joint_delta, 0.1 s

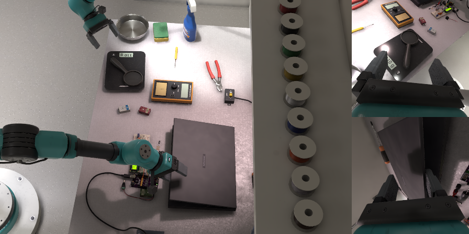R joints -3 72 60 -86 18 -16, 960 -159 90, 71 -3 -70, -70 2 -71, 62. L joints 30 40 87 62 49 55, 648 443 138, 60 -63 -49, -72 -69 0, 94. Camera 948 -1023 1694, 0 57 -82, 100 3 2

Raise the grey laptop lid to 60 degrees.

R513477523282491707498
